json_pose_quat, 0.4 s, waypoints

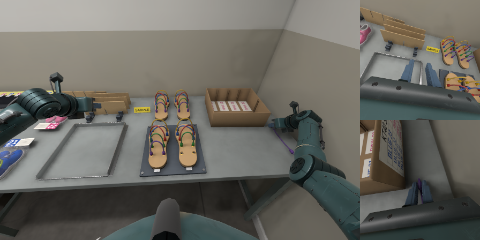R 633 -549 16, 65 -1 -76, -2 -100 0, 12. L 590 306 217, 80 -7 -60, -5 -100 5, 31. Base. Camera 113 -6 541, 75 -5 -66, -7 -100 0
{"right": {"position": [0.633, -0.549, 0.016], "rotation": [0.001, 0.939, -0.009, 0.344], "gripper": 0.012}, "left": {"position": [0.590, 0.306, 0.217], "rotation": [0.034, 0.894, -0.011, 0.446], "gripper": 0.031}, "base": [0.000, 0.000, 0.000]}

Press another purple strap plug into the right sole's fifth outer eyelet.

{"right": {"position": [0.634, -0.547, 0.025], "rotation": [0.002, 0.940, -0.007, 0.340], "gripper": 0.000}, "left": {"position": [0.591, 0.306, 0.216]}}
